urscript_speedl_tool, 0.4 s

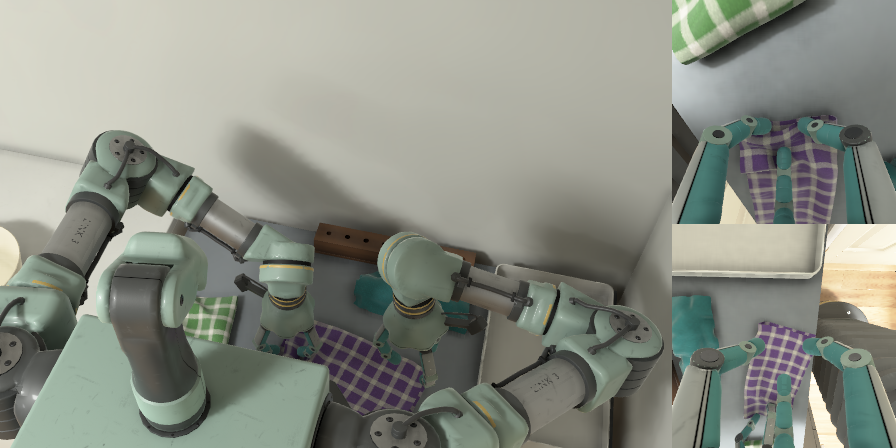R 131 1088 650, 11 99 -2, -68 6 -73, 50, tips 0 -33 147, 28 17 147, -28 17 147. L -77 1190 745, -3 100 4, 2 -4 100, 36, tips 0 26 145, 21 -13 145, -23 -13 145. Camera 1205, 0 76 65, 100 0 0

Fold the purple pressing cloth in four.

speedl(in_tool([0.000, -0.001, 0.000, 0.00, 0.00, 0.00]), a=5) # right
rq_move(165) # right
set_thumb([0.000, 0.000, 0.000]) # right
set_index([0.000, 0.000, 0.000]) # right
set_middle([0.000, 0.000, 0.000]) # right
speedl(in_tool([-0.009, -0.004, 0.001, 0.00, 0.00, 0.00]), a=5) # left
rq_move(227) # left
set_thumb([0.000, 0.008, 0.010]) # left
set_index([0.018, -0.011, 0.013]) # left
set_middle([-0.018, -0.011, 0.013]) # left
